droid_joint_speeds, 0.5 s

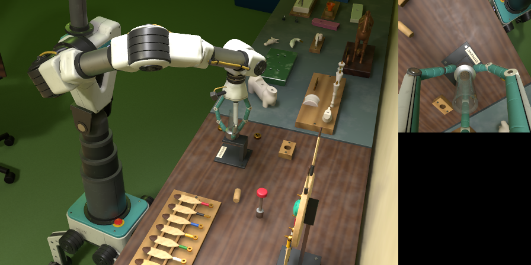R joints 125 4 -126 86 -55 64 125, 505 107 109, 0 -1 -100, -48 88 0, 40, tips 0 -26 198, 23 14 199, -21 15 199. Torso joints 281. Base. Camera 975 -1086 1088, -35 71 -61, 89 45 0

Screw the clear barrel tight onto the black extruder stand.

[-0.01, 0.01, 0.02, 0.00, -0.02, 0.01, -0.02, 0.75, 0.000, -0.045, 0.012, 0.059, 0.032, 0.021, -0.057, 0.036, 0.021, 0.000, 0.000, 0.000, 0.000]
